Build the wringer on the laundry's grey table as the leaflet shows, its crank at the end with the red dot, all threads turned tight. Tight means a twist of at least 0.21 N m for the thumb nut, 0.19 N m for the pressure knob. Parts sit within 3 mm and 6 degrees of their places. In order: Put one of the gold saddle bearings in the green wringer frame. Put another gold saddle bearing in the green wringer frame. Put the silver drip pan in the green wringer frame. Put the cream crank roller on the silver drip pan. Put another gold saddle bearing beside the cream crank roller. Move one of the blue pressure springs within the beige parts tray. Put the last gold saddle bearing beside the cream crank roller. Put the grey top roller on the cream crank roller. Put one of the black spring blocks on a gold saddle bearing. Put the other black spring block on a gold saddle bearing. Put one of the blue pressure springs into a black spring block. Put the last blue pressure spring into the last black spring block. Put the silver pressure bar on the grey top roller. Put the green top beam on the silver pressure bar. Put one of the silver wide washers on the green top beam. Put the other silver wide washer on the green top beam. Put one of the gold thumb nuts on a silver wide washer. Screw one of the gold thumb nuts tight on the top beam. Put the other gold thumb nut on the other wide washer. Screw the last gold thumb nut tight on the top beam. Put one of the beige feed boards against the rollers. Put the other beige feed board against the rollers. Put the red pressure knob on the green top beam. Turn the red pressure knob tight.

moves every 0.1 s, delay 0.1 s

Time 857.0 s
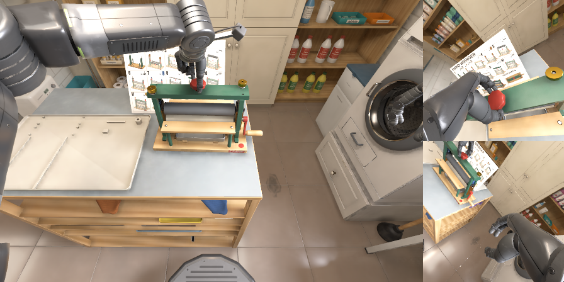C551 R600570315500600500465500594033t515523625i524570626m506571626r490540566l479539560e638551227 L490585377500600500522500402045t515485625i524425626m507425625r490460566l478461559e427529311 E500550

L499499499500501500500t502475494r500500497
L499499499500517500500t502474494i498515497m500514496r500500497l501499497
L499499499500538500500
L499499499500539499500t500474494r500500497l500500498e472508494
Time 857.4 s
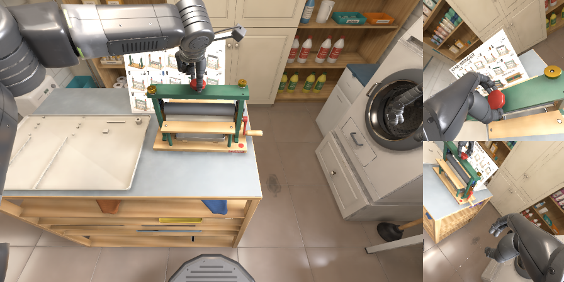C551 R600570315500600500465500594033t515523625i524570626m506571626r490540566l479539560e637551227 L490585377499600500515500401042t516483624i524425625m505426625r490460562l479460556e425530311 E500550

L500499499500523499500t495474494m501512497r500500497l500500498
Lt490474493m501510497l500500498
Lt487474493i500516497r499499498l500499498
Lt486474493
